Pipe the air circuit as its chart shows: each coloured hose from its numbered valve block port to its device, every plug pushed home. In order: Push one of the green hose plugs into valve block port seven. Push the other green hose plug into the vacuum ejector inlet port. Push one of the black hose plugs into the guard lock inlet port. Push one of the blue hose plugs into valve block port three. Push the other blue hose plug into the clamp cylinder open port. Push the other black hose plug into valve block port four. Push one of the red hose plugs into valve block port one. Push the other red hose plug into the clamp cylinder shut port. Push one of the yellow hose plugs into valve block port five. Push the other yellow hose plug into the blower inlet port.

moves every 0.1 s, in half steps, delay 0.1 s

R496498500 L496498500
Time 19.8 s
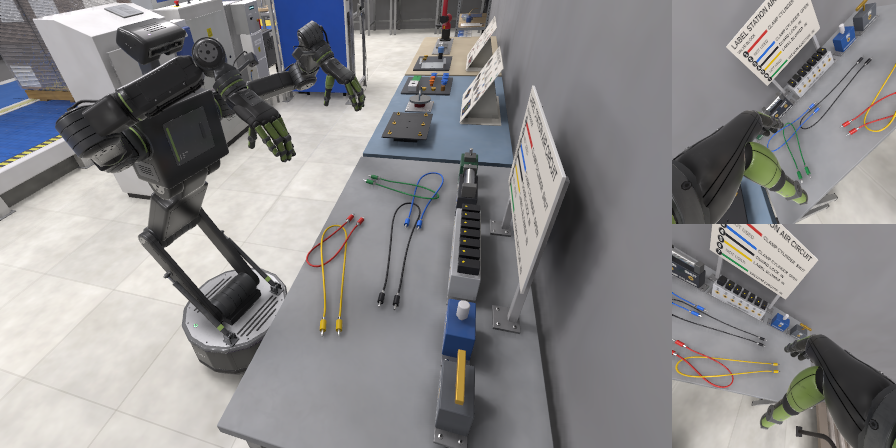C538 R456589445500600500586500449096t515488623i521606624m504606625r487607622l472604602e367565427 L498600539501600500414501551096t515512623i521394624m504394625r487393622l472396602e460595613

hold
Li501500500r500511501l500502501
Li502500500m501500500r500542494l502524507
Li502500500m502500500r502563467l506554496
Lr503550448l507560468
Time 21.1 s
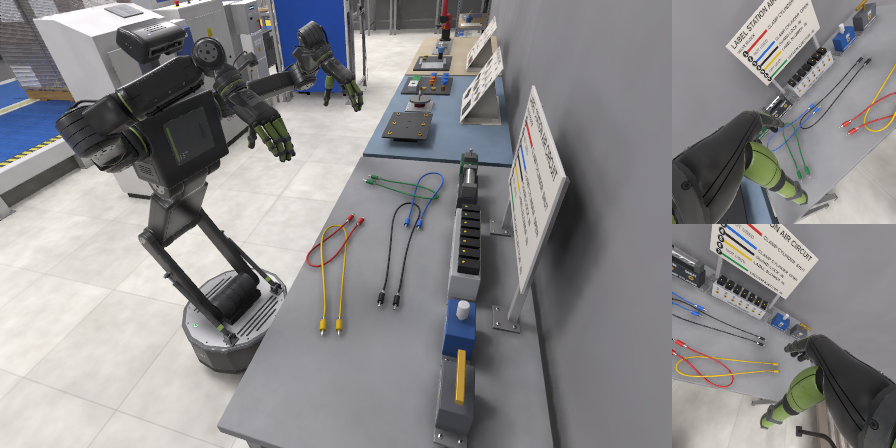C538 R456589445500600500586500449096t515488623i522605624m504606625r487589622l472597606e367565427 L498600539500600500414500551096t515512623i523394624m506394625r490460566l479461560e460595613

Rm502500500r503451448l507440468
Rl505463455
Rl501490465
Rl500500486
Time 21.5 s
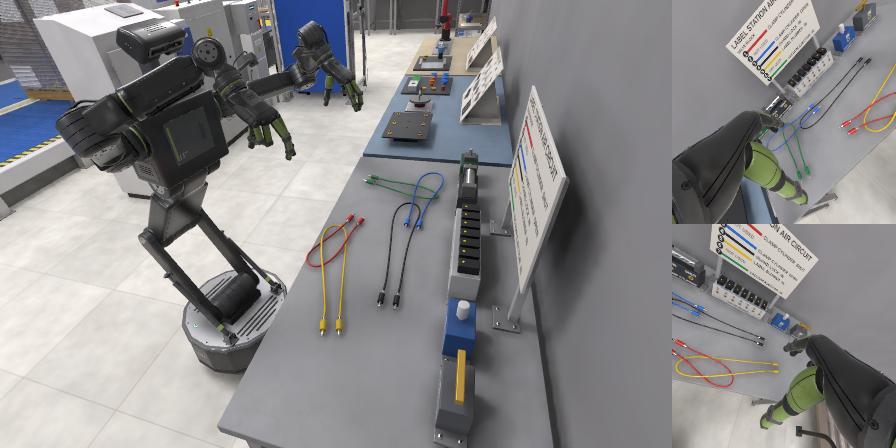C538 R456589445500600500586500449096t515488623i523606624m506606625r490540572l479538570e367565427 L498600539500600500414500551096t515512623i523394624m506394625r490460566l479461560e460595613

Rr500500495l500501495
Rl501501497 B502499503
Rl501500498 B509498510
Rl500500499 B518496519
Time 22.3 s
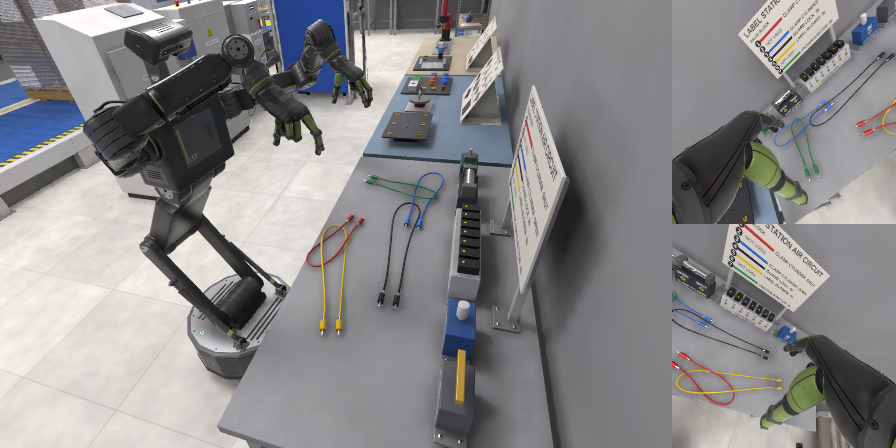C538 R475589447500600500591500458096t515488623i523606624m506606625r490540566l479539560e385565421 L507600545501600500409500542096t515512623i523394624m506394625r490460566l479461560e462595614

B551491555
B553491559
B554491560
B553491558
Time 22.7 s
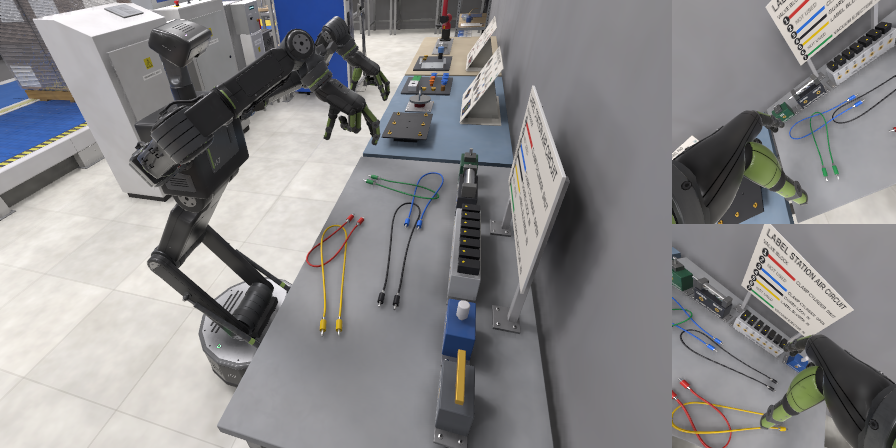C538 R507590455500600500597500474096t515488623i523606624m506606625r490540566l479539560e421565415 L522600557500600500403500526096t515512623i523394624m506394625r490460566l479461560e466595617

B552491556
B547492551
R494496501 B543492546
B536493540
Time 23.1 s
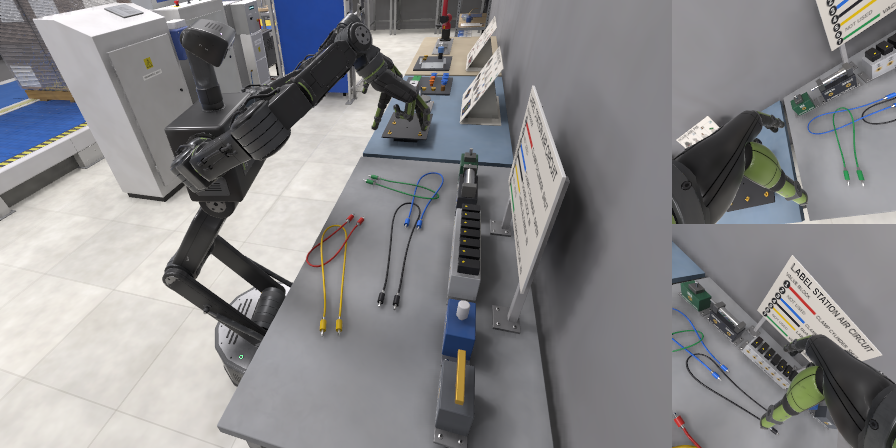C538 R536590467500600500600500490096t515488623i523606624m506606625r490540566l479539560e459565414 L534600571500600500400500510096t515512623i523394624m506394625r490460566l479461560e468595621

B528494531
B520496522
B511498512
hold
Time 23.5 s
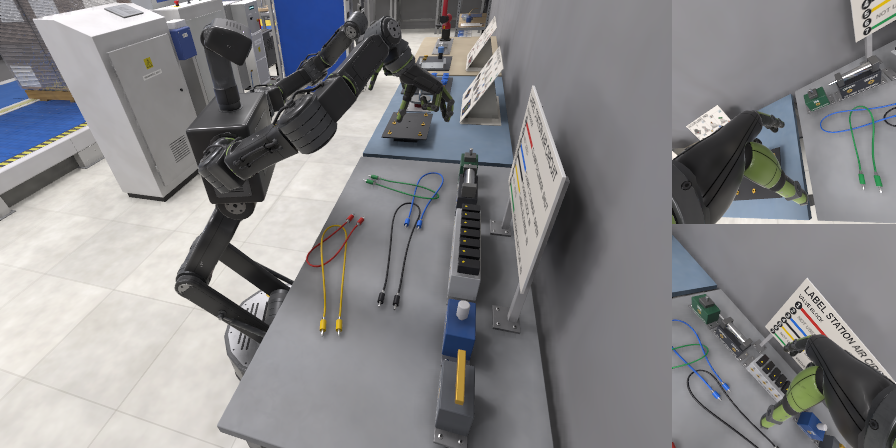C538 R551590476500600500600500499096t515488623i523606624m506606625r490540566l479539560e480564416 L539600579500600500400500501096t515512623i523394624m506394625r490460566l479461560e469595624

hold
hold
hold
hold
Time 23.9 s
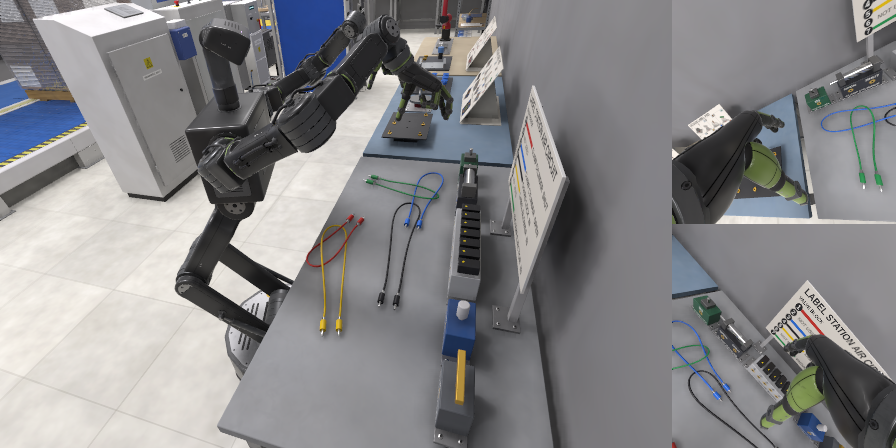C538 R550589477500600500600500499096t515488623i523606624m506606625r490540566l479539560e482565417 L538599579501600500400501501096t515512623i523394624m506394625r490460566l479461560e470595624

hold
hold
hold
hold
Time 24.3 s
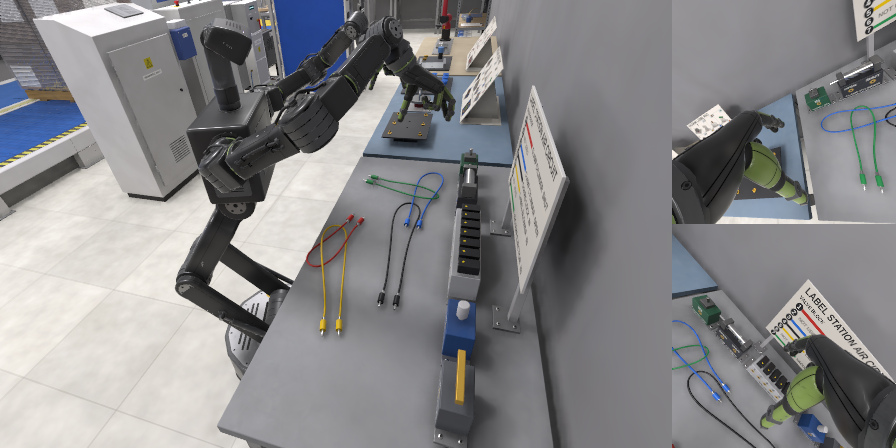C538 R551590477500600500600500499096t515488623i523606624m506606625r490540566l479539560e482565417 L539600579500600500400500501096t515512623i523394624m506394625r490460566l479461560e470595624

hold
R494510510500496500500t500510501i500486501m500489500 L484506499t500490501i500514501m500511500
R489526528500490500500t500512501i500485501m500488500 L467518500500498500500t500488501i500515501m500512500
R479546551500484500500t500514501i501488500m500488500 L441532503t500486501i501512500m500512500
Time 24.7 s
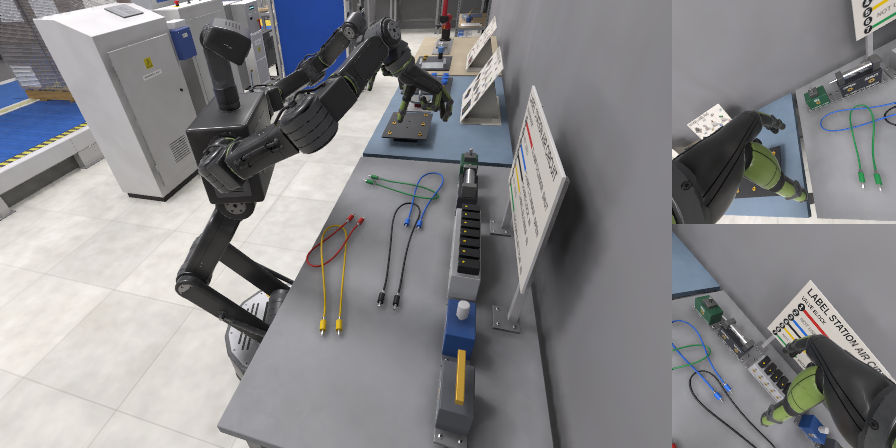C538 R549592479500600500600500502084t515496624i523593626m506597625r490540566l479539560e483566417 L536602579500600500400500501084t515504624i523407626m506403625r490460566l479461560e467596626

R470562569500478500500t500512500i501489500m500488500 L420542506500496500500t500488500i501511500m500512500
R467572581500474500500t500512500i500488500m500488500 L406552506500496500500t500488500i500512500m500512500
R467576585501472498500t500512500i500488500m500488500 L401556506500496500500t500488500i500512500m500512500
R467580585500470500500t500511500i500488500m500488500 L404554505500496500500t500489500i500512500m500512500
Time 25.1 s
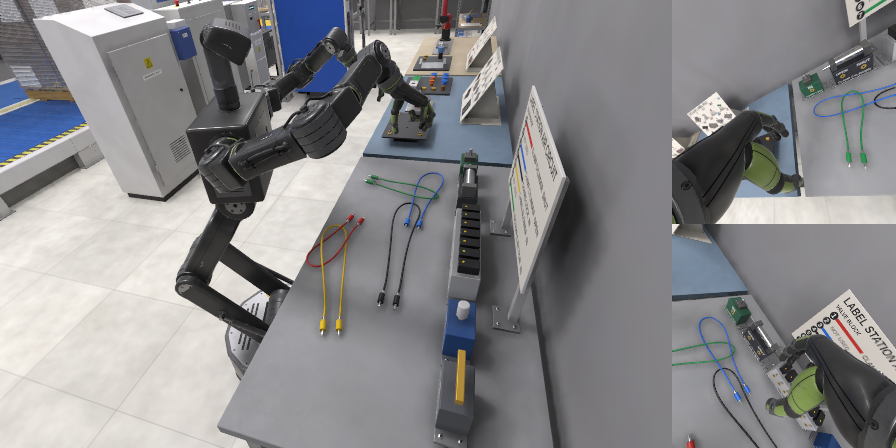C538 R543608497500600500598500521055t515511624i524579625m506583625r490540566l479539560e488571421 L517613581501600500400501498055t515489624i524421625m506417625r490460566l479461560e451600635

R466580583500470500500t500510500i500488500m500488500 L412548503499496502500t500490500i500512500m500512500
R469578582501472498500t500509500i500495500m500488500 L435536501t500491500i500505500m500512500
R468578584503472499500t500509500i500495500m500495500 L458522499499498502500t500491500i500505500m500505500
R468578584502472501500t500503500m500495500 L479508499t500497500m500505500
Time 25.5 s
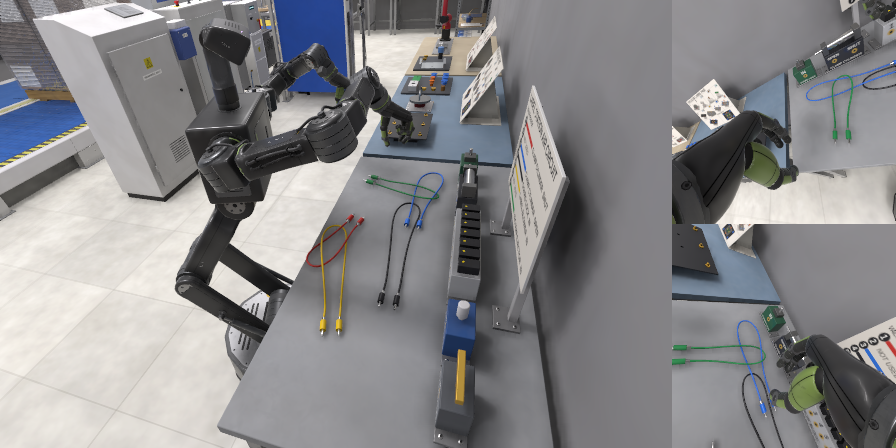C538 R535625516500600500591500542031t515523625i524569626m506569626r490540566l479539560e494579429 L502622582501600500400501495031t515477625i524431626m506431625r490460566l479461560e436601639

R467580585500472500500t500504500 Lt500496500
R467578585500472500500t500504499i500497499m500496499 Lt500496499i500503499m500504499l500500499
R467578585500472500500t501515496i499492498m500493497r500500498l500500498 Lt501485496i499508498m500507497r500500497l500500498
R466576583501472498500t500501500i499500500m500501500r500501500l501500500 Lt500499500i499500500m500499500r499500500l501500500
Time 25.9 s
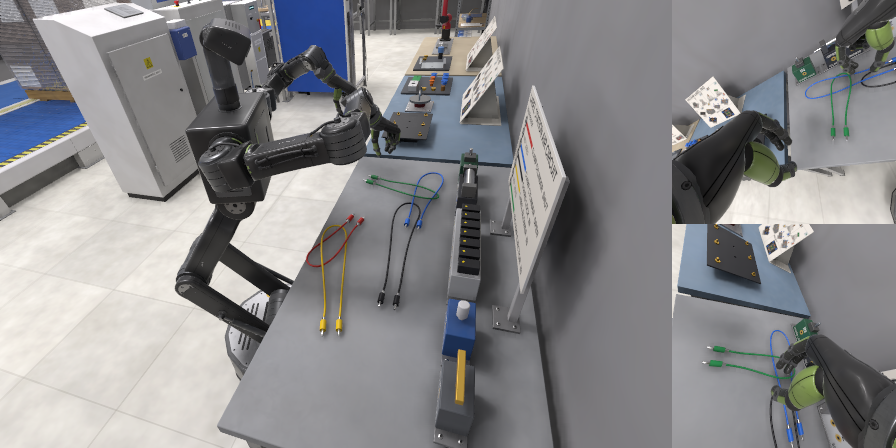C538 R529641532499600499581501558023t515528624i524565625m506565625r490540566l479539560e498586439 L502622582501600500400501495023t515472624i524435625m506435625r490460566l478461559e435601639

R466578583503472499500i500503501 Li500497501r500500501
R471572572503476499500r500500501l500500501 Ll500500501
R476564556501480498500m500501500
R486544534501488498500e501544532
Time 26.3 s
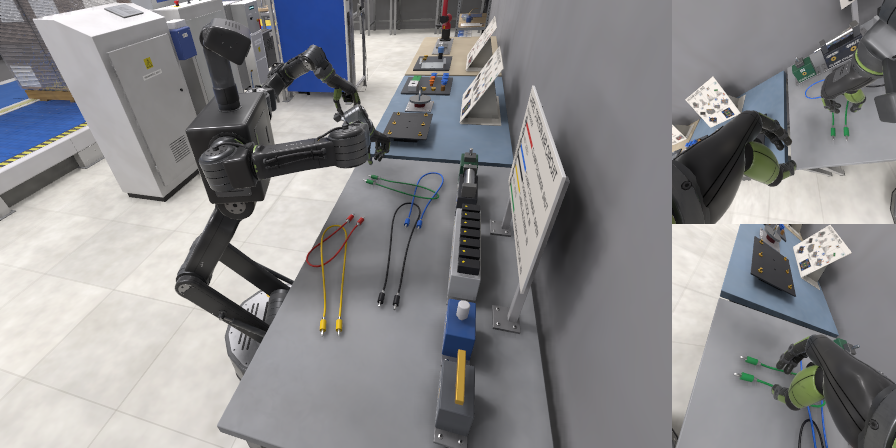C538 R522658549500600500568500573024t515528624i524566626m506567625r490540566l479539560e501596453 L502622582501600500400501495024t515472624i523434626m506433625r490460566l479461560e435601639

R493526515500494500500e500538514
R496512502e501522503
hold
hold
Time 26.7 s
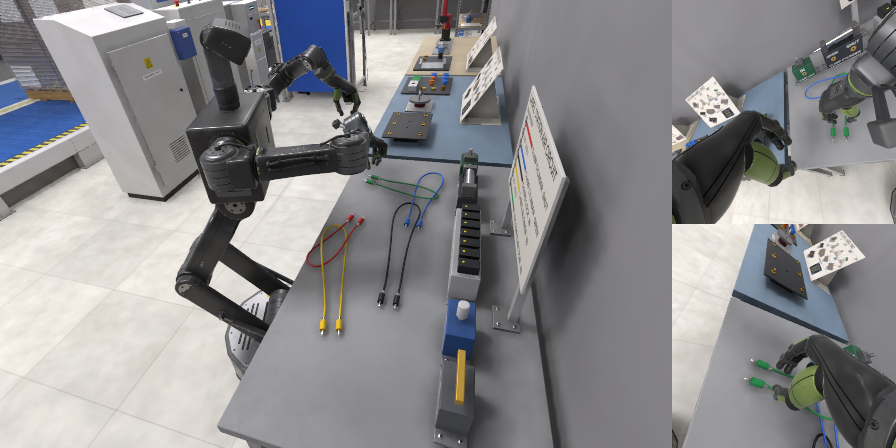C538 R521663553500600500565500576024t515528624i524566626m506566625r490540566l479539560e501603457 L502622582501600500400501495024t515472624i524434626m506433625r490460566l478461560e435601639

hold
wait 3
R498496496 L496496495
R498494496
L497496498
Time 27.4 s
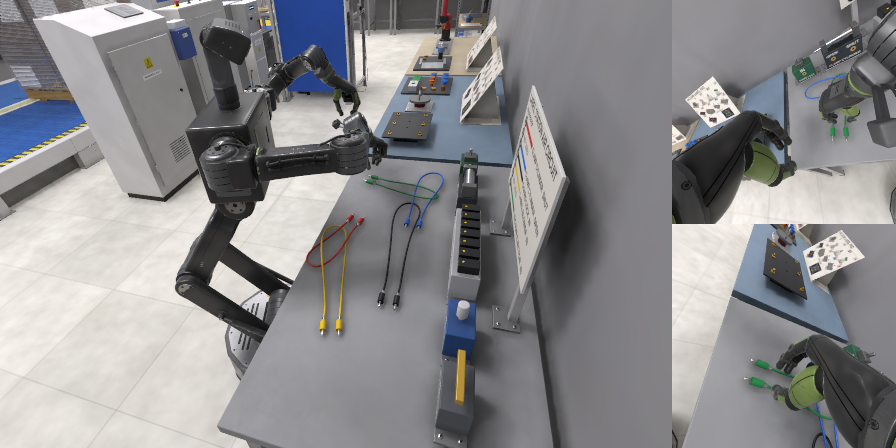C538 R521663553500600500565500576024t515528624i524566626m506566625r490540566l479539560e501603457 L502622582501600500400501495024t515472624i524434626m506433625r490460566l478461560e435601639

hold
R497498498
R497500498
R497510498500494500500e499516497
R496522500502488501500e499536497
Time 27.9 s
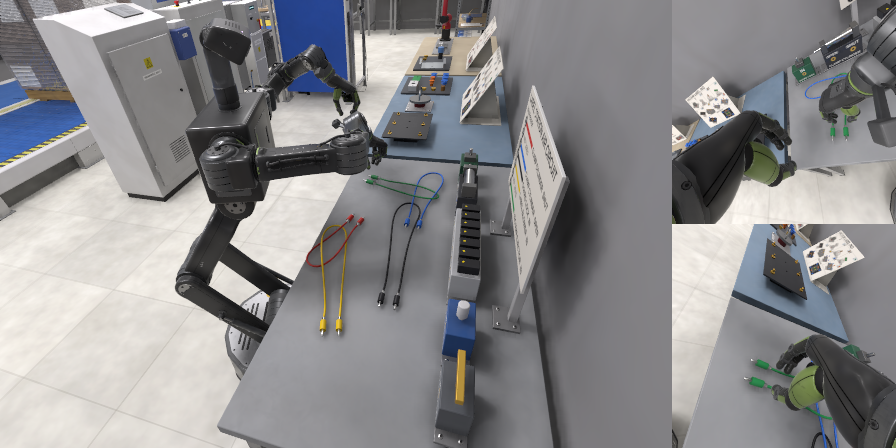C538 R521663553500600500565500576024t515528624i524566626m506566625r490540566l479539560e501603457 L502622582501600500400501495024t515472624i524434626m506433625r490460566l478461560e435601639

R496540500502482501500e498552496
R494554501500478500500
R494556501500482500500
R496548500500488500500
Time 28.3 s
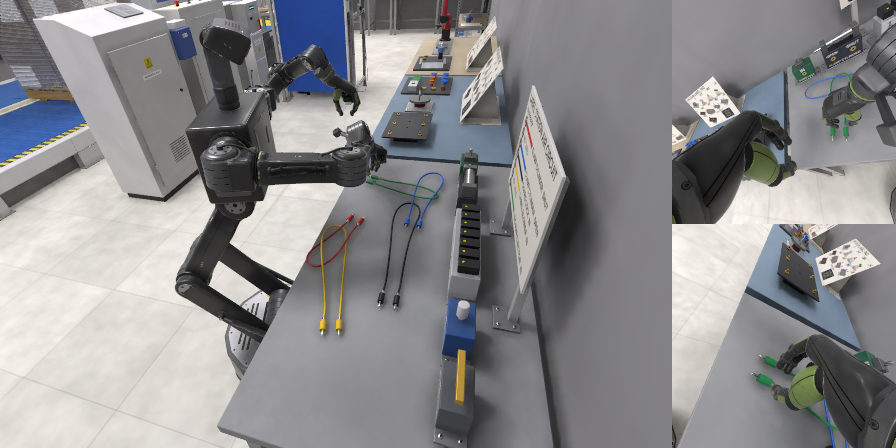C538 R520671553499600500555501584024t515528624i524566626m506566625r490540566l479539560e500612456 L502622582501600500400501495024t515472624i524434626m506433625r490460566l478461560e435601639

R497536498
R498522499
R497512498
R497506498
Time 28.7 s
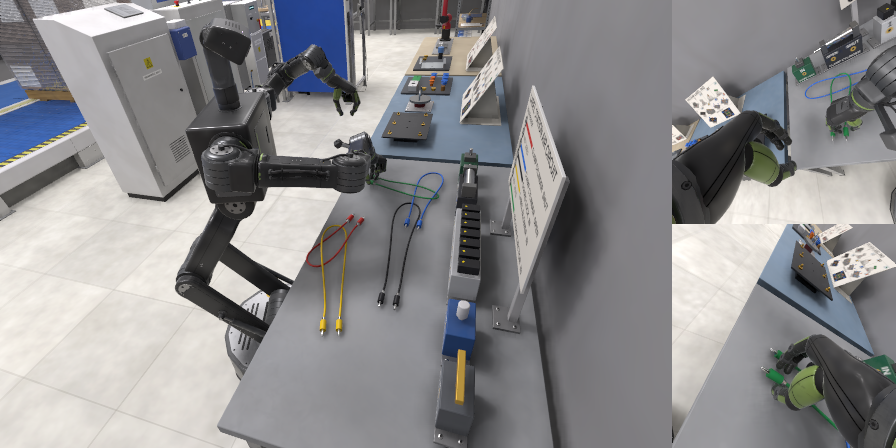C538 R520680553499600500550501586024t515528624i524566626m506567625r490540566l479539560e499617457 L502622582501600500400501495024t515472624i524434626m506433625r490460566l478461560e435601639

hold
hold
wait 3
R499498497
R499500497e497516498
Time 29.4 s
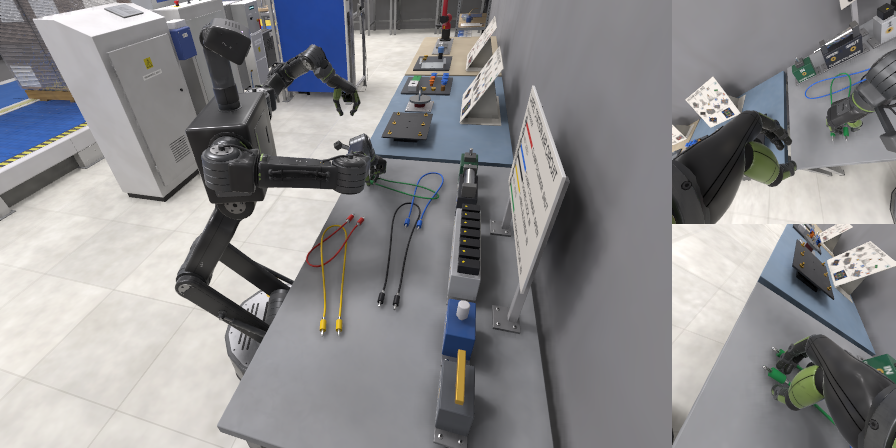C538 R520681553499600500550501586024t515528624i524566626m506567625r490540566l479539560e499618457 L502622582501600500400501495024t515472624i524434626m506433625r490460566l478461560e435601639

R498502499
R498504499
R498502499
R497502498
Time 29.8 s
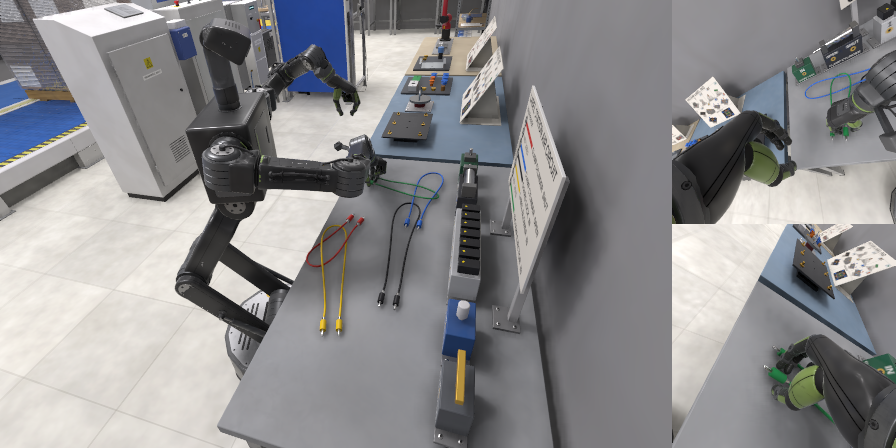C538 R520682553499600500550501586024t515528624i524566626m506566625r490540566l479539560e499620457 L502622582501600500400501495024t515472624i524434626m506433625r490460566l478461560e435601639

Rm500500501
hold
R498498499
hold
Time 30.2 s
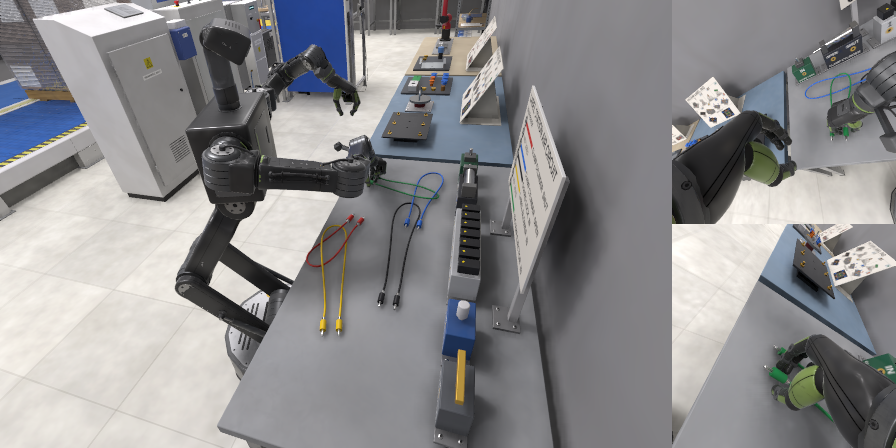C538 R520682554499600500550500586024t515528624i524566626m506566626r490540566l479539560e499620457 L502622582501600500400501495024t515472624i524434626m506433625r490460566l478461560e435601639

hold
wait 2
Rm501501500
R499498497t500505500i500494500m500495500
R501498498
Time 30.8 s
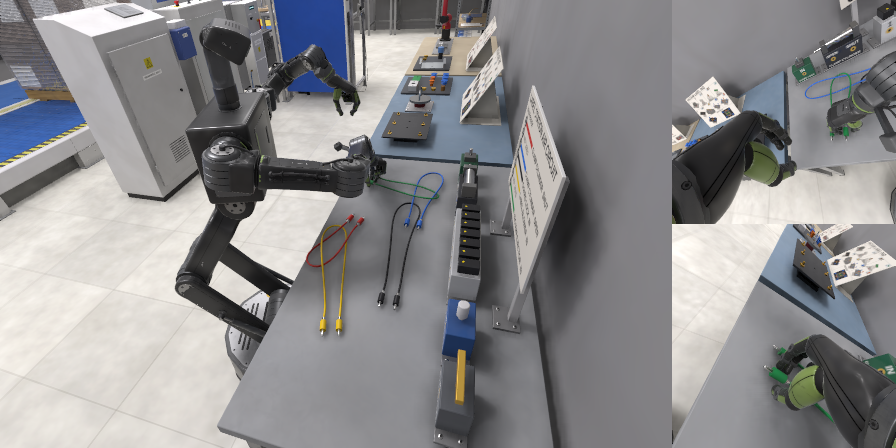C538 R520682554499600500550501586022t515528624i524565626m506565626r490540566l479539560e499620457 L502622582501600500400501495024t515472624i524434626m506433625r490460566l478461560e435601639

R503498499t500505500i500494500m500494500e496516500
Rt500504500i500494500m500494500e496516500
Rt500499500i500494500m500494500
R499498497t500504499i500497499m500498499
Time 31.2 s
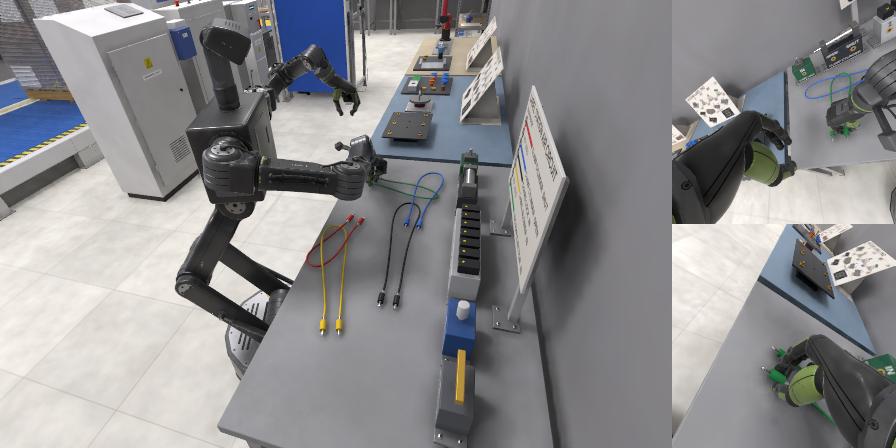C538 R521682554499600500550500586013t515531625i524559626m506559626r490540566l479539560e499622457 L502622582501600500400501495024t515472624i524434626m506433625r490460566l478461560e435601639

Rt501515496i499495498m500495497r500500498l500500498
Rt503524491i498493496m499493495r500500497l501500497
Rt503524491i498490496m499490495r500500497
Rt503523491i498488495m499488494r500500497l501501497
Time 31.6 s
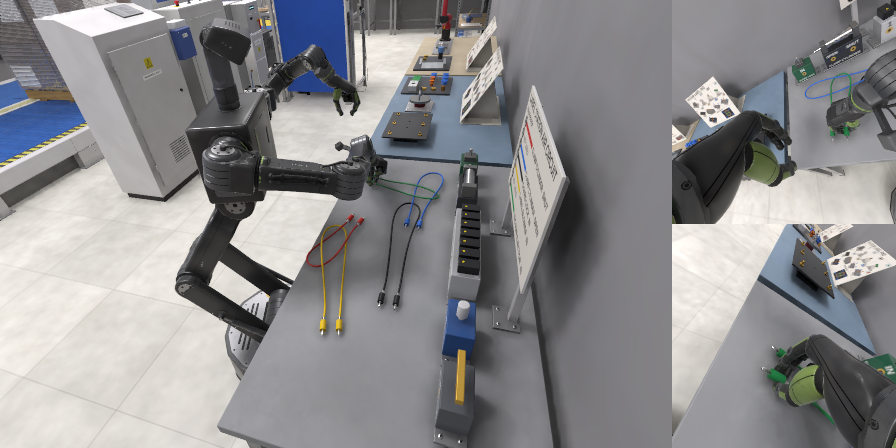C538 R521682554499600500550501586010t515534624i524559626m506559625r490540564l479539557e499622457 L502622582501600500400501495024t515472624i524434626m506433625r490460566l478461560e435601639

Rt502521492m500488495r500500497
R497488493503502499500i497487495r500500497l500500498
R498474485503506499500r500500497l500500498
R503454466500514500500t502518493i497489496m499490495l500500498
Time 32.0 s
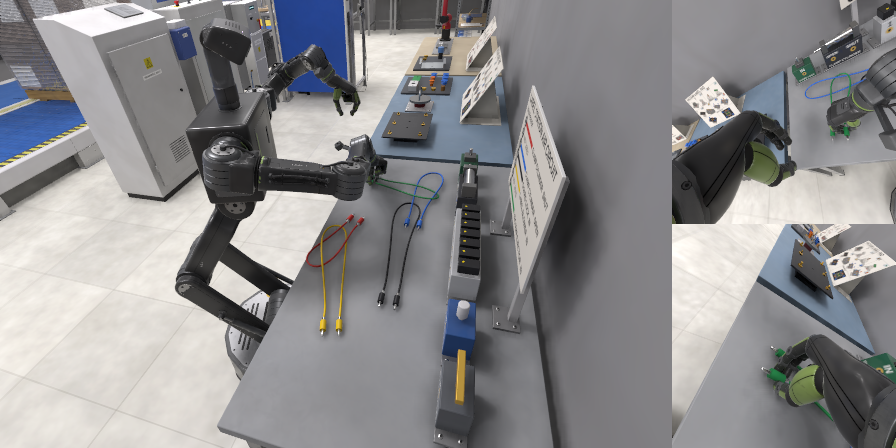C538 R521681553499600501551500586009t515534624i524559625m507559625r491540560l479540555e499622456 L502622582501600500400501495024t515472624i524434626m506433625r490460566l478461560e435601639

R505438448500522500500t502515495i498491497m499492496r500501497l500501498
R506436428500526500500t502516495i498490497m499491496l500501498e503478440
R503446410500524500500t502519493i498489496e497486427
R501464394500520500500t502521492i497488495m500490495r499501499l500501499
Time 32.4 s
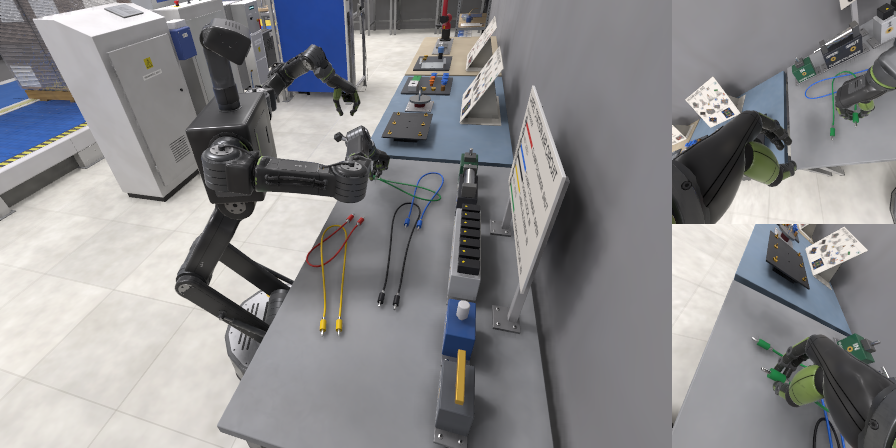C538 R522669541499600501565500576010t515534624i524559626m506558625r491541557l479541552e500616446 L502622582501600500400501495024t515472624i524434626m506433625r490460566l478461560e435601639

R500480386500516500500t503523491i497488495m500489495
R497492382499516502500r499501499
R497492379497516501500i498488496r500502499
R493492381497520501500
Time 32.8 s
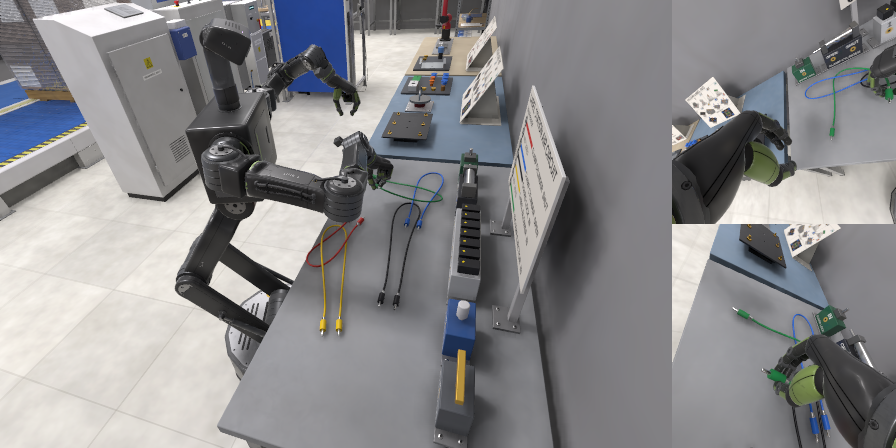C538 R522665516499600502574499567009t514534624i524558625m506559625r490542556l478542551e496614424 L502622582501600500400501495024t515472624i524434626m506433625r490460566l478461560e435601639

R491492385499528502500
R487492390499542502500
R485490393500550500500
R483490394500556500500
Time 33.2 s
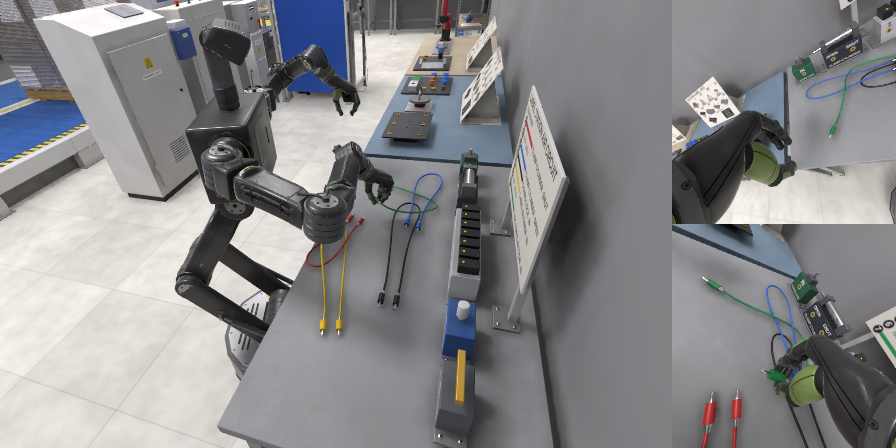C538 R520663489500600502591500542009t514534624i524558626m506559626r490543556l478542551e483613401 L502622582501600500400501495024t515472624i524434626m506433625r490460566l478461560e435601639

R483492401499554502500
R488496440497534501500
R496498481
hold
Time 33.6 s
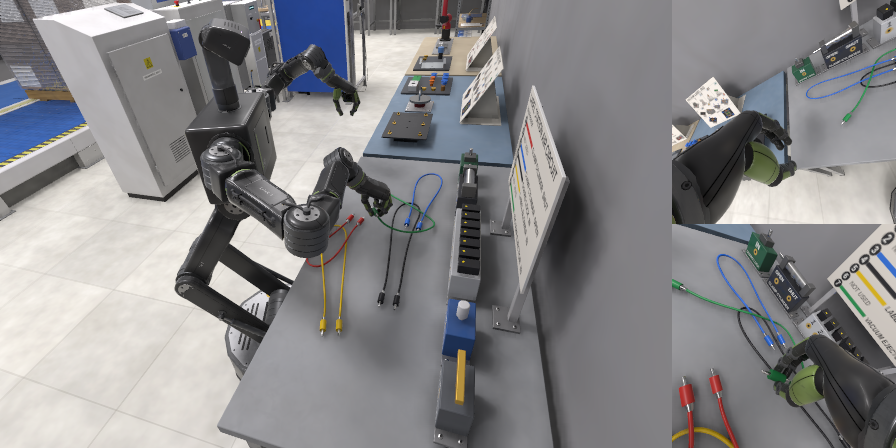C538 R518662475500600501599500517009t514534624i524558626m506559626r490543556l478542551e477612395 L501622582501600500400501495024t515472624i524434626m506433625r490460566l478461560e435601639

R500498500499500502500t505522492
R498498499
R497498498
hold
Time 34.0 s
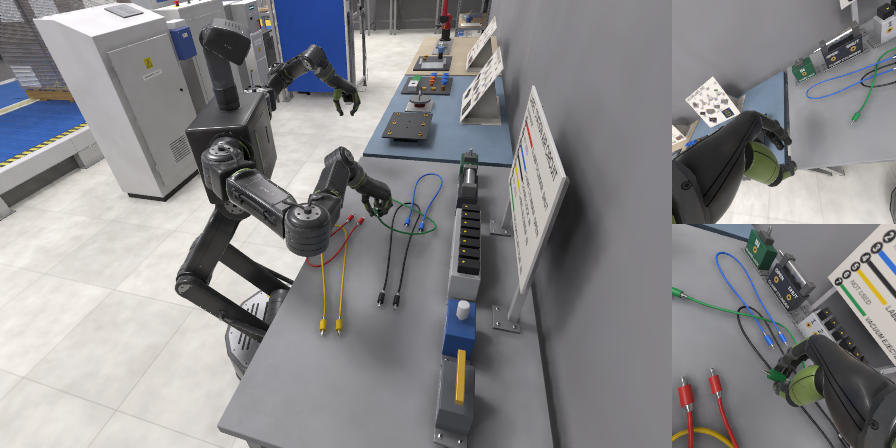C538 R519662475499600501599501517009t514534624i524558626m506559625r490543556l478542551e477612395 L502622582501600500400501495024t515472624i524434626m506433625r490460566l478461560e435601639

hold
R491496454500524500500
R485492412500550500500
R480490394500558500500
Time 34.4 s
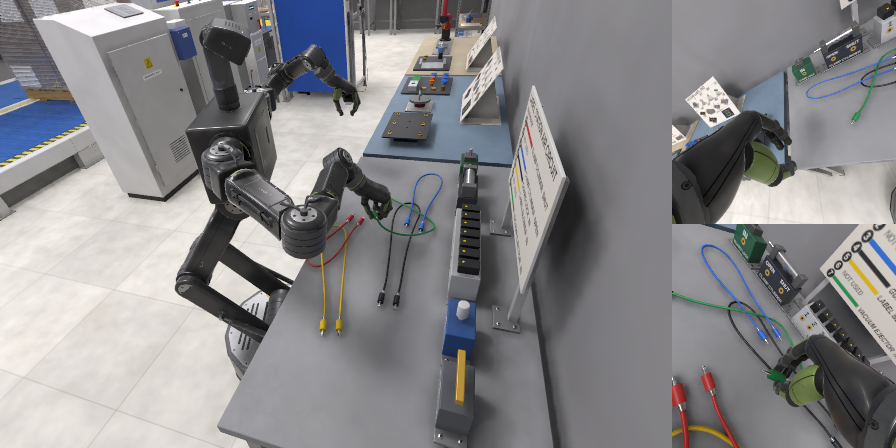C538 R518662469499600501600501504009t514534624i524558626m506559625r490543556l478542551e475612393 L502622582501600500400501495024t515472624i524434626m506433625r490460566l478461560e435601639

R480490397500558500500
R485492405500558500500
R490494415497558501500
R499498435497558501500
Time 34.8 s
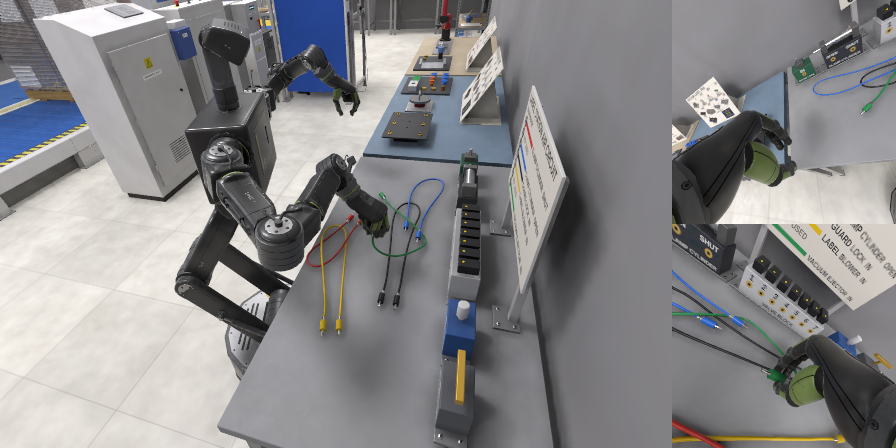C538 R515660447499600502592501461009t514534624i524558626m506559626r490543556l478542551e465611384 L501622582501600500400501495024t515472624i524434626m506433625r490460566l478461560e435601639

R506500454499558502500
R510504466499558502500
R513506473497558501500e534496522
R513506475497558501500e537474524
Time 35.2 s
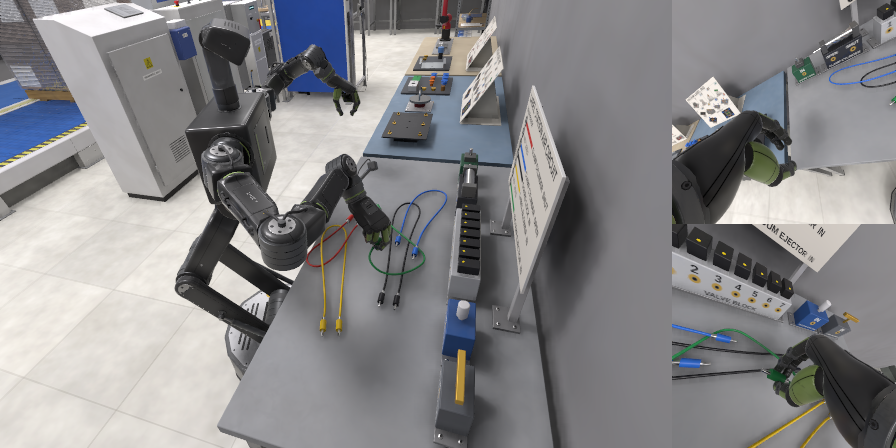C538 R516661438499600501567502426009t515534624i524558626m506559625r490543556l478542551e466612385 L502622582501600500400501495024t515472624i524434626m506433625r490460566l478461560e435601639

R513504475500558500500e534464524
R513504475500558500500e531462522
R513506475500558500500t505522492i497487495e532460525 Le500502500
R514506474499558502500e529460528
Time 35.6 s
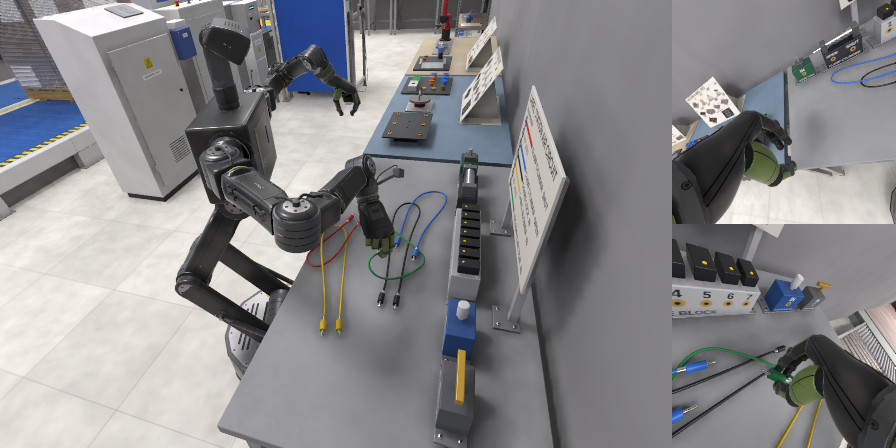C538 R520663431499600501523502403009t515534624i524558626m506558625r490543556l478542551e475603392 L502622582501600500400501495024t515472624i524434626m506433625r490460566l478461560e435601639

R514504474499558502500e524460525
R513504475498556499500e523464527
R511504479498550499500e520468525
R508502484500536500500e514478519
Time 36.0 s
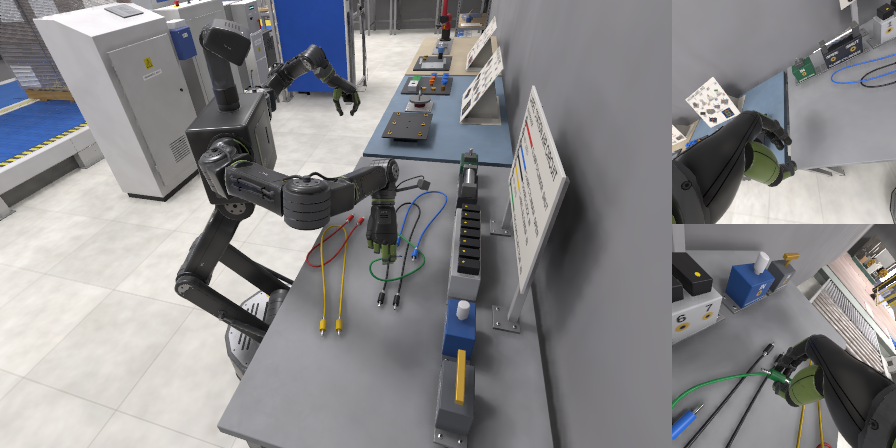C538 R523664427499600501486500401009t515534624i524558626m506558625r490543556l478542551e479597396 L502622582501600500400501495024t515472624i524434626m506433625r490460566l478461560e435602639

R505500489500524500500e509482513
R500500493500512500500e506490509
hold
hold
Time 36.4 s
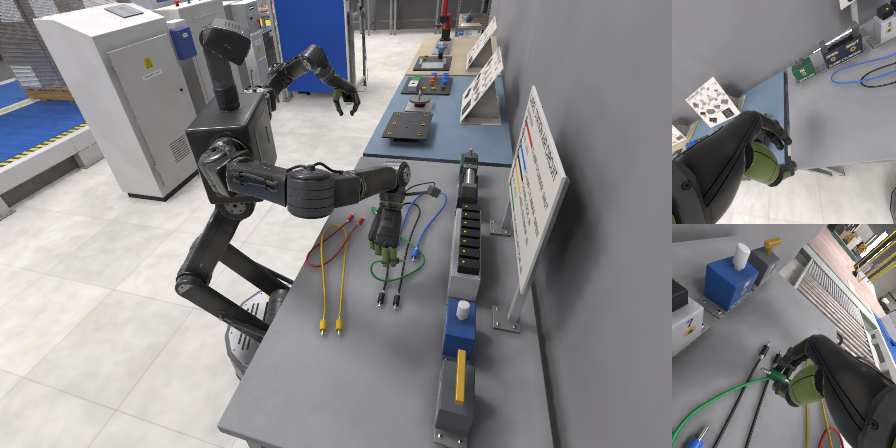C538 R525665425499600501470500405009t516534624i524558626m506558625r490543556l478542551e481593399 L502622582501600500400501495024t515472624i524434626m506433625r490460566l478461560e435601639

hold
hold
hold
hold
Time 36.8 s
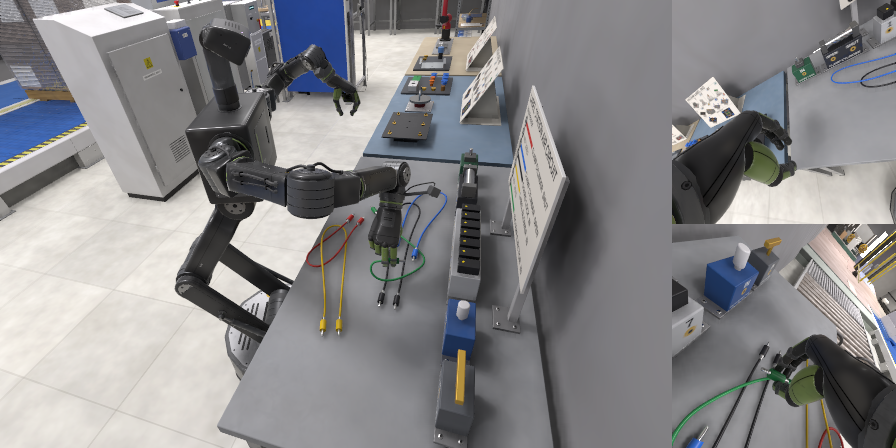C538 R525665425499600501471500404009t516534624i524558626m506558625r490543556l478542551e481593399 L502622582501600500400501495024t515472624i524434626m506433625r490460566l478461560e435601639

hold
R501500498
R513504494
R531510489
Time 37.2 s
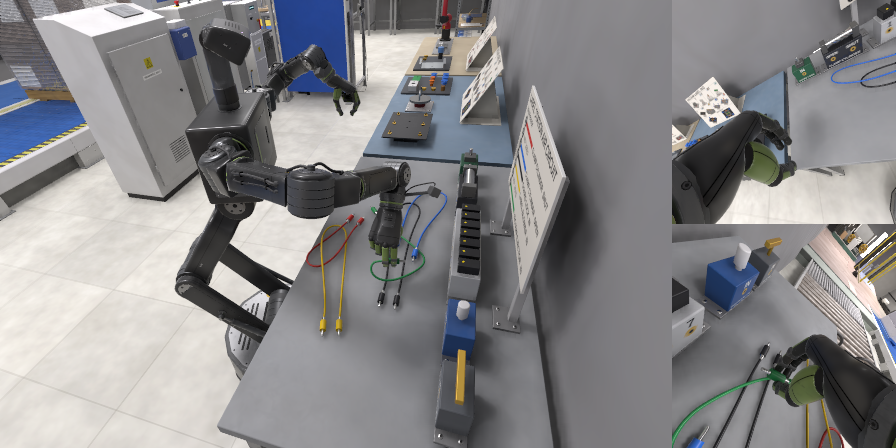C538 R526665424499600501471500404009t516534624i524558626m506558625r490543556l478542551e481593400 L501622582501600500400501495024t515472624i524434626m506433625r490460566l478461560e435601639

R558518480
R577524476
R577524476
R567518477
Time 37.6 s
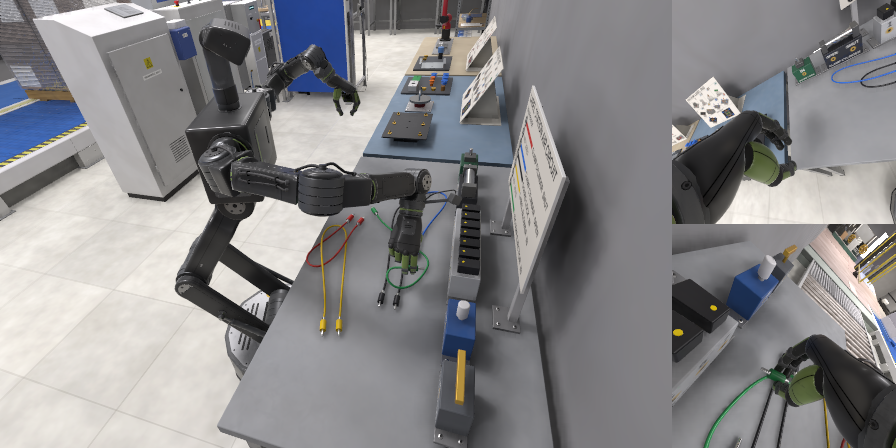C538 R539670421499600501471500404009t516534624i524558626m506558625r490543556l478542551e486596405 L502622582501600500400501495024t515472624i524434626m506433625r490460566l478461560e435601639

R547508483
R525502490
R510500495
R502498497499500497500
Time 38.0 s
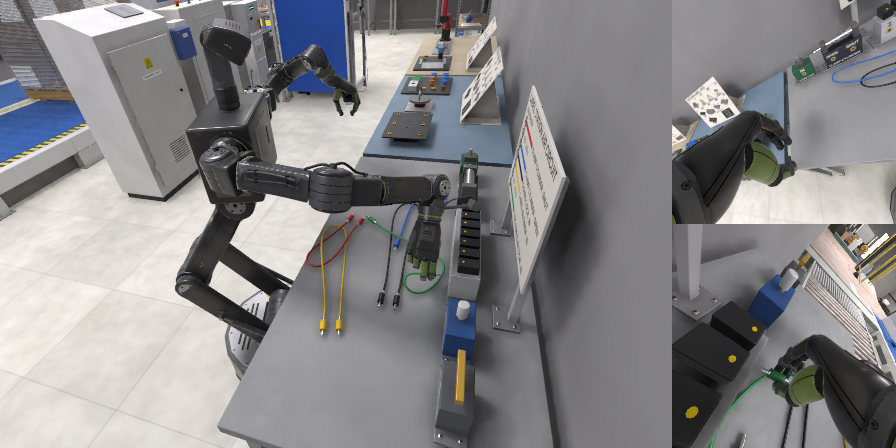C538 R548672418499600501471500404009t516534624i524558626m506558625r490543556l478542551e490599411 L502622582501600500400501495024t515472624i524434626m506433625r490460566l478461560e435601639

R498498499
Rt503522492
hold
hold
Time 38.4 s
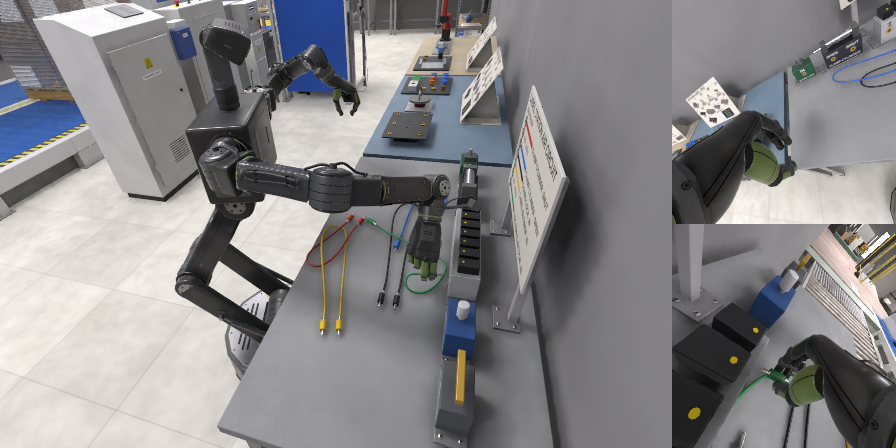C538 R549672418500600500471500404009t516534624i524558626m506558625r490543556l478542551e490599411 L502622582501600500400501495024t515472624i524434626m506433625r490460566l478461560e435601639

R509498497502514504500
R519498493503528507500
R518498495501520506500
R509498497
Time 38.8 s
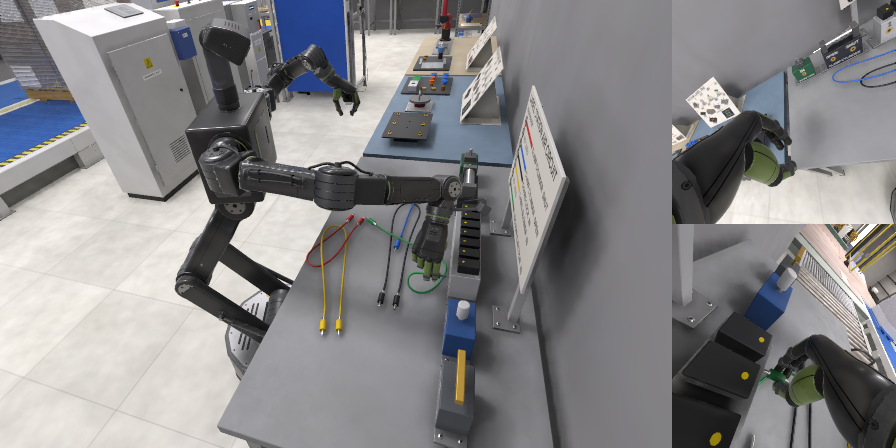C538 R552672417496600502459500409009t515534624i524558626m506558625r490543556l478542551e494602418 L502622582501600500400501495024t515472624i524434626m506433625r490460566l478461560e435601639

R505498496
R506498494
R508498495
R508498495
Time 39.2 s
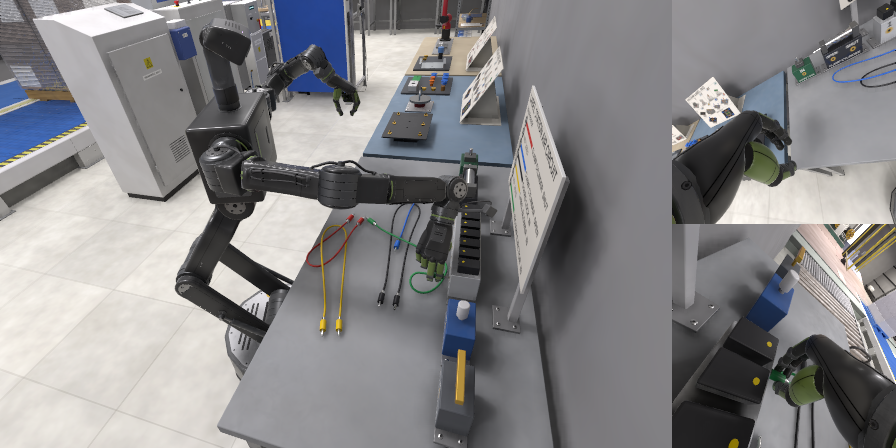C538 R553672416496600501459500409009t515534624i524558626m506558625r490543556l478542551e494602419 L501622582501600500400501495024t515472624i524434626m506433625r490460566l478461560e435601639

R508498498
hold
R506498499
hold
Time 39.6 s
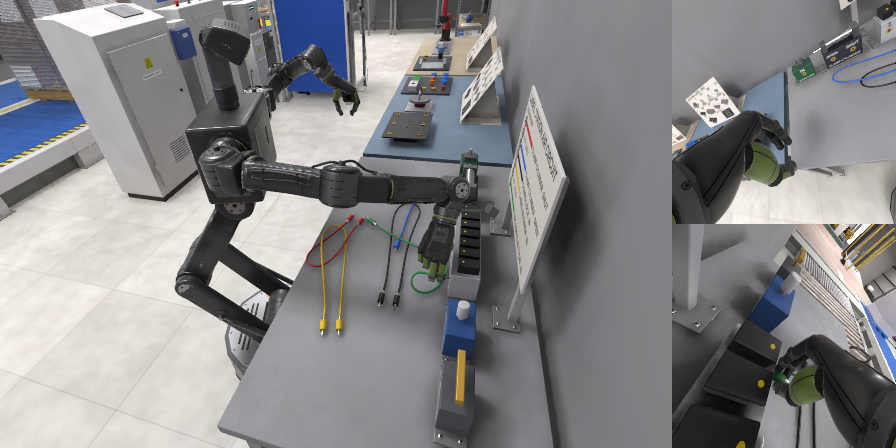C538 R554672416496600501459499409009t515534624i524559626m506558625r490543556l478542551e495603421 L501622582501600500400501495024t515472624i524434626m506433625r490460566l478461560e435601639

hold
R508498498500500496500t503526489i497483493m500488494
R514496497500500493500t505539479i496477488m499481489
R515496498501500491500t506542476i495475487m499479488
